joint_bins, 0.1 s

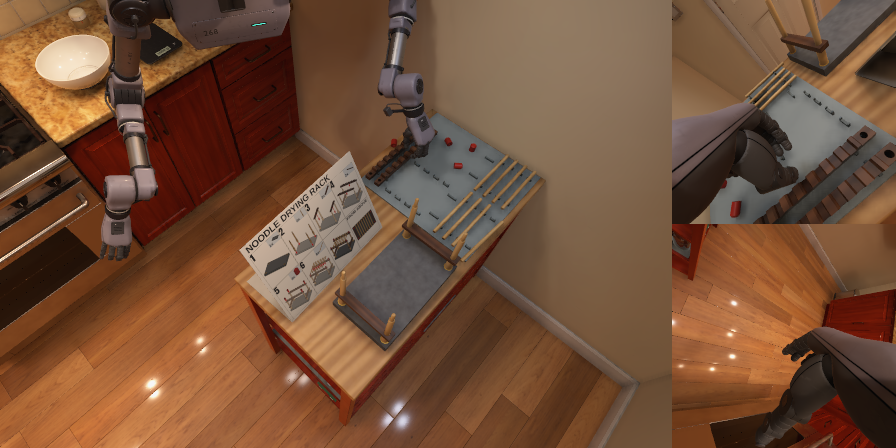R joints -17 23 97 -5 -69 0, 299 -495 46, -40 -46 -79, 91 -8 -41, 96, tips 15 -12 123, 26 105 124, 5 106 125, -16 106 122, -40 102 103. L joints -48 58 118 12 -46 67, 268 468 114, -17 -6 -98, -91 -37 18, 24, tips 15 -27 124, 22 -66 126, 5 -66 126, -11 -40 66, -27 -37 60. Torso joints 692. Base. Camera 1091 -29 1204, -49 14 -86, 28 96 0

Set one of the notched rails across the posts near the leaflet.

128 128 128 128 128 128 255 128 128 128 128 128 128 128 128 128 128 128 128 128 128 128 124 125 125 122 130 137 66 128 128 128 128 128 128 128 128 128 128 128 128 128 128 128 128 128 128 128
